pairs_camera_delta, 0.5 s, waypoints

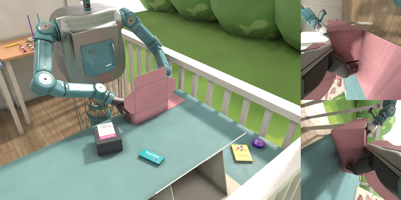R -117 96 1382, 43 90 -4, 79 -36 49, 3, tips 16 47 122, 21 65 124, 5 66 125. L 76 27 1508, 40 91 -10, 83 -31 46, 0, tips 15 -36 124, 21 -49 125, 4 -51 124. Base. Camera 1628, -2 -84 -55

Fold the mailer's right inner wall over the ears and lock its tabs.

R: position x=-2 y=+15 z=+7 rotation rx=-0.1 ry=+0.0 rz=+0.1 grip=-3 thumb thumb_x=+5 thumb_y=+32 thumb_z=-20 index index_x=-1 index_y=-21 index_z=-8 middle middle_x=+0 middle_y=-12 middle_z=-5 | L: position x=-1 y=+3 z=+2 rotation rx=+0.0 ry=+0.1 rz=+0.0 thumb thumb_x=+2 thumb_y=-12 thumb_z=-4 index index_x=+0 index_y=+5 index_z=-2 middle middle_x=+0 middle_y=+2 middle_z=-1 | base forward=+0 left=+0 turn_left=+0.0
